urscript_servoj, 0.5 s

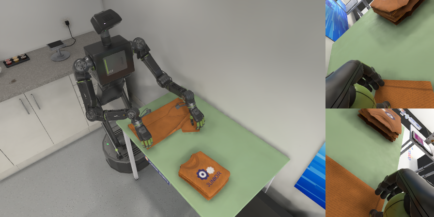R joints 35 13 -40 87 8 -77 39, 565 -83 826, 0 0 -100, 100 0 0, 29, tips 15 25 124, 21 69 126, 4 69 125, -12 70 122, -28 72 110. L joints 39 13 -11 65 14 -66 5, 649 255 824, 0 0 -100, -100 0 0, 31, tips 15 -24 125, 21 -70 126, 4 -70 126, -12 -71 121, -28 -72 109. Torso joints 445. Base. Camera 1399 -516 1986, -61 41 -68, 60 80 -4
servoj([0.6119, 0.2186, -0.7044, 1.5187, 0.1458, -1.3481, 0.6882]) # right
rq_move(178) # right
set_thumb([0.015, 0.025, 0.124]) # right
set_index([0.021, 0.069, 0.126]) # right
set_middle([0.004, 0.069, 0.125]) # right
set_ring([-0.012, 0.070, 0.122]) # right
set_little([-0.028, 0.072, 0.110]) # right
servoj([0.6887, 0.2191, -0.1834, 1.1329, 0.2459, -1.1489, 0.0806]) # left
rq_move(173) # left
set_thumb([0.015, -0.024, 0.125]) # left
set_index([0.021, -0.070, 0.126]) # left
set_middle([0.004, -0.070, 0.126]) # left
set_ring([-0.012, -0.071, 0.121]) # left
set_little([-0.028, -0.072, 0.109]) # left
set_torso([0.445])
set_base([0.000, 0.000, 0.0000])

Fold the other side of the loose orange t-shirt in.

servoj([0.6010, 0.2133, -0.7092, 1.4799, 0.1354, -1.3050, 0.6895]) # right
set_thumb([0.015, 0.025, 0.125]) # right
set_index([0.021, 0.068, 0.125]) # right
servoj([0.6885, 0.2124, -0.1859, 1.0857, 0.2445, -1.1047, 0.0733]) # left
rq_move(172) # left
set_little([-0.028, -0.073, 0.109]) # left
set_base([0.000, 0.000, -0.0001])
